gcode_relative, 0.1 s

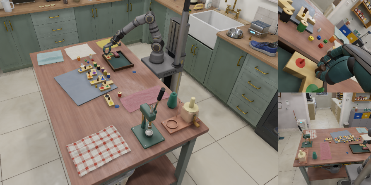R 474 -220 46, 16 1 -99, 95 -26 15, 5, tips 13 30 104, 21 49 105, 4 46 104. Base. Camera 1108 1440 1084, -39 -65 -65, -87 49 4

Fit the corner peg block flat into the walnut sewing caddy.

G91 G1 X0.2 Y-0.2 Z0.8 A0.0 B0.0 C0.0 S0.0
M100 (thumb) -0.5 -6.7 2.3
M100 (index) 0.4 4.1 1.2
M100 (middle) -0.1 2.6 1.2
